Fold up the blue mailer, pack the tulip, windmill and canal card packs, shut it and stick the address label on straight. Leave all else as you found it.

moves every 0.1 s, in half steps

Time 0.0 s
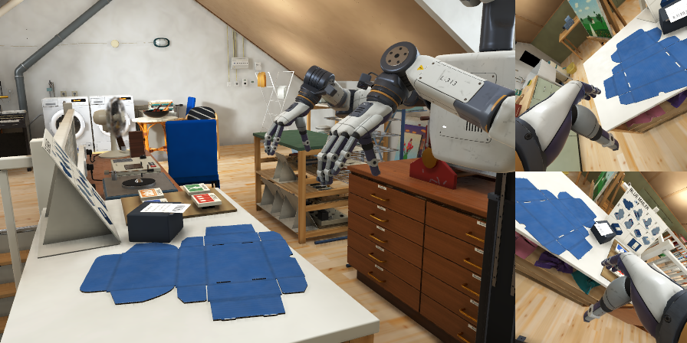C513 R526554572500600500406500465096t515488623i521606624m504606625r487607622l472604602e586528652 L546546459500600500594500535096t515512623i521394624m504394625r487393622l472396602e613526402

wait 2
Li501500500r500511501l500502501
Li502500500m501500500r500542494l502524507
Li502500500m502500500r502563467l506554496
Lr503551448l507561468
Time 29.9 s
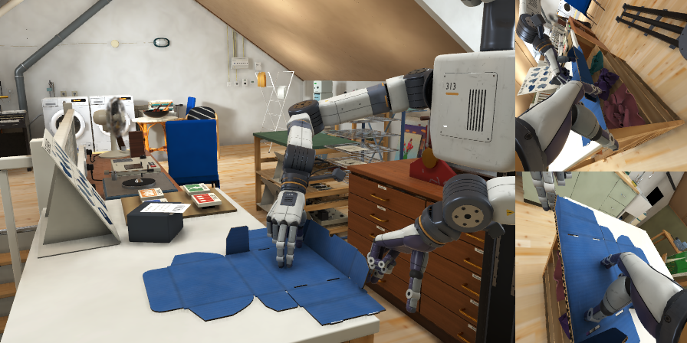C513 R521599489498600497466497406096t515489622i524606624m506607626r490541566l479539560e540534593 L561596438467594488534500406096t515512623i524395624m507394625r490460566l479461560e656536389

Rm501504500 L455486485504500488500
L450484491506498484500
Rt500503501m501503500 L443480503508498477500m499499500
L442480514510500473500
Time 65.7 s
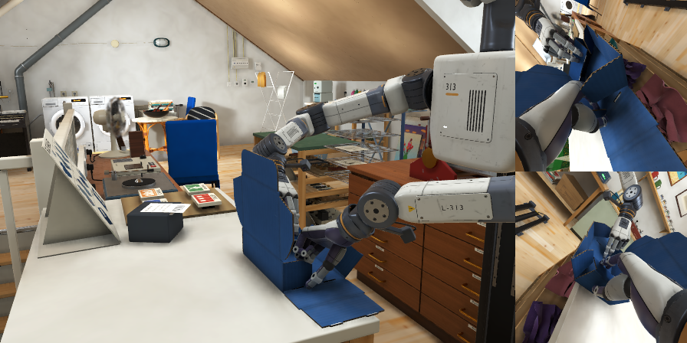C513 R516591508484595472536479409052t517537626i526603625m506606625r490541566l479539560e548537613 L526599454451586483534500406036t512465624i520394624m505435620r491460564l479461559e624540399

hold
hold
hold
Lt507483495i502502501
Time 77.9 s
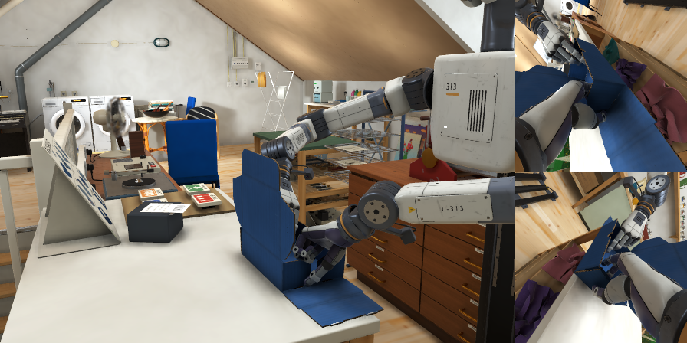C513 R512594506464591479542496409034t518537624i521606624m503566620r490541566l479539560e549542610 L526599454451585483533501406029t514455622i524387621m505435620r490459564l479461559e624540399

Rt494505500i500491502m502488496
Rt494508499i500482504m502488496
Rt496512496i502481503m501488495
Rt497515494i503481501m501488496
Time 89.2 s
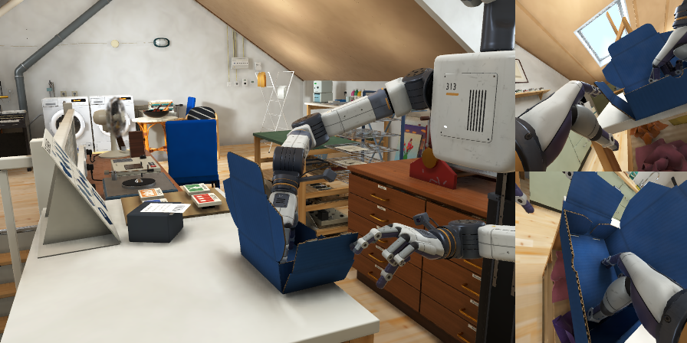C513 R517599487499600498471497404096t515489622i524606624m506607625r490540567l479539559e543544591 L554589453420557480549580534096t515512623i523396625m507393625r490460567l479461559e655567405

Rm500501502 L462482568503482500500e435562570
L459492556499482498500i501497499e436552569
L457498540497486495500
L467502519i501499500
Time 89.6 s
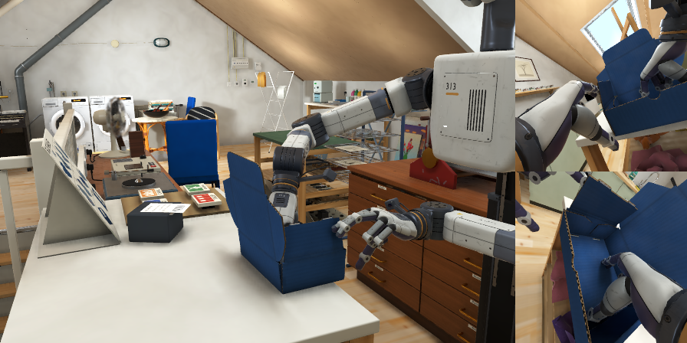C513 R517599487498600497471497404096t515489622i524606624m506607626r490540567l479539559e543544591 L547586464423557471545580540096t515512623i523391623m507394625r490460567l479461559e642577419

Li501501500
Li501502501
Rm500501500 L496504498i501503501
hold
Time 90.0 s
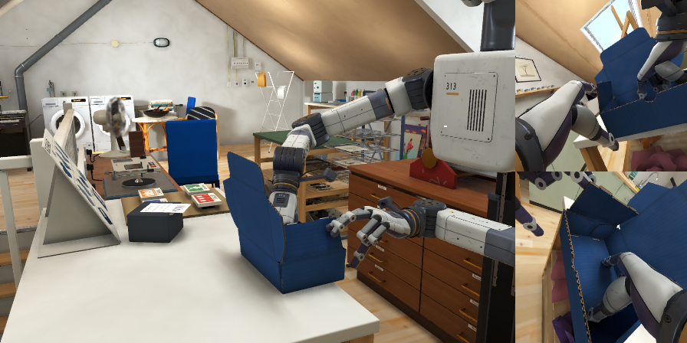C513 R517599487498600497471497404096t515489622i524606624m506606626r490540567l479539559e543544591 L546586465424558470545580540096t515512623i524391623m507394625r490460567l479461559e641578420

Li501504501
Lt501496501i501506502
Lt503485502
Lt504475503
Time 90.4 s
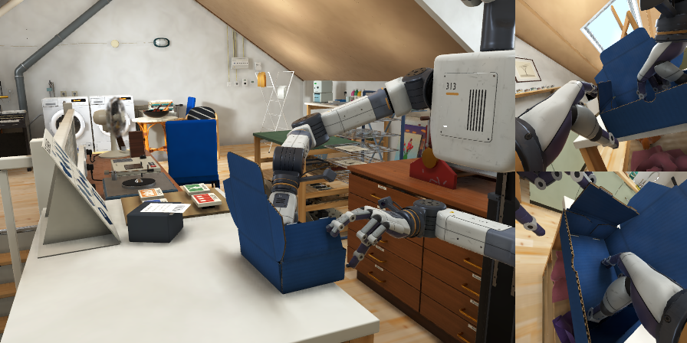C513 R517599487499600498471497404096t515489622i524606624m506607625r490540567l479539559e543544591 L546586465424558470545580540096t516507624i524394624m507394625r490460567l479461559e641578420

Lt505460501
Lt503467500
Lt502476498
Rt501504501
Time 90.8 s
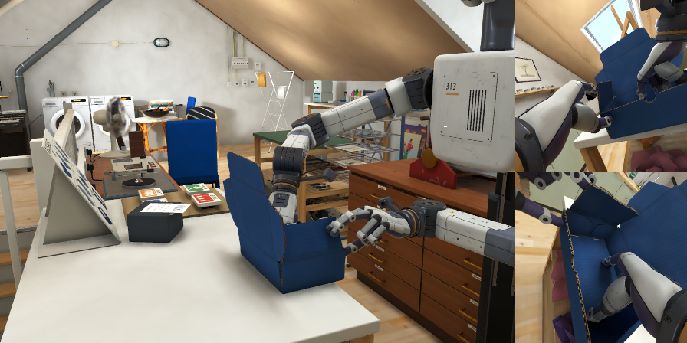C513 R517599487499600498471497404096t515489622i524606624m506607625r490540567l479539559e543544590 L546586465424558470545580540059t520468626i524395624m507394625r490460567l479461559e641578420

Lt501491498
Lt501487497
Lt501481494
Rm500500501 Lt500484494
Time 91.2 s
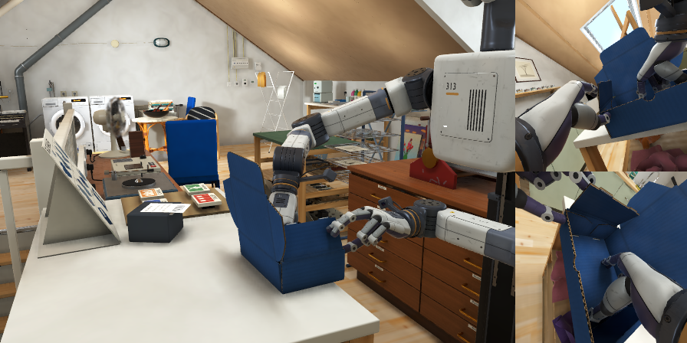C513 R517599487499600498471497404096t515489622i523606624m506607625r490540567l479539559e543544590 L546586465424558470545580540052t521461624i524395624m507394625r490460567l479461559e641578420

Lt499490495
Lt497499498
hold
Lt496512505
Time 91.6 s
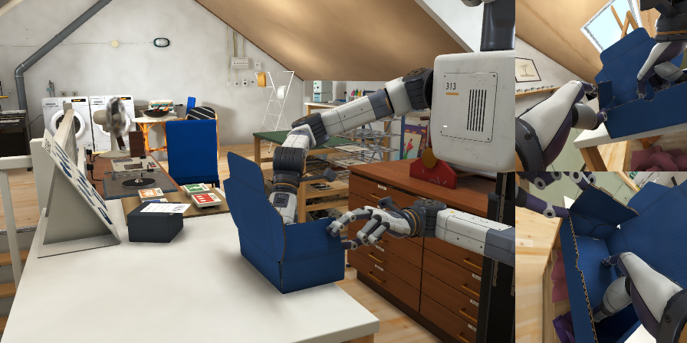C513 R517599487499600498471497404096t515489622i524606624m506607625r490540567l479539559e543544590 L546586465424558470545580540043t518452620i524396625m507394625r490460567l479461559e641578420

L491508501495496503500t495516506
Rm501500502 L489512508485488510500t497512504
L487512509487508502500t499503501
Rt502503501 L484506501499552478500t501498500e520438417
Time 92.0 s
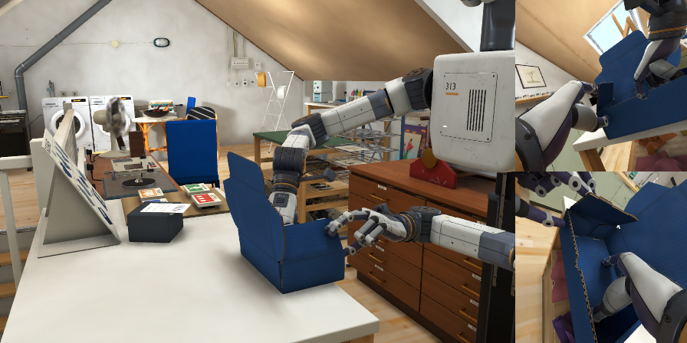C513 R517599487499600497471497404096t516489622i524606624m507607626r490540567l479539559e543544591 L544587466422554468544583533055t515465625i523396625m507394625r490460567l479461559e640580423

L487500492508574455500t501497500e526394374
Rm500500501 L489498491510564441500t502494498e507386392
Rt501503500 L483500497505548438500t501493497e480398426
L478498503500534434500t501497498e451406454
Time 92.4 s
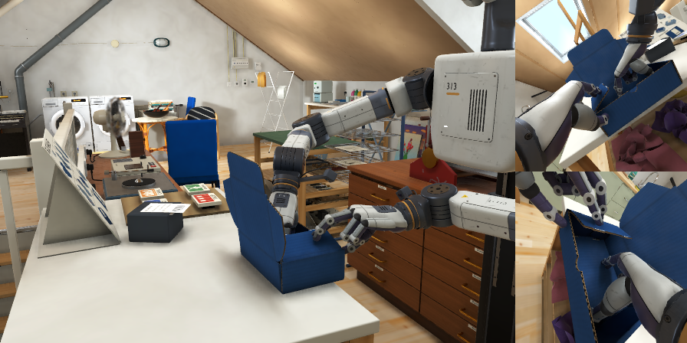C513 R517599487498600497471497404096t516489622i524606624m506606626r490540567l479539559e543544591 L543588467442582501581557511051t516461624i524397625m507394625r490460567l479461559e641560402

L479500505493522431500t501498498e425416477
L479498505489514429500t501497498e407422497
L480490499492510425500t501495497e405428508
L479478495496508425500t501492496e414458526
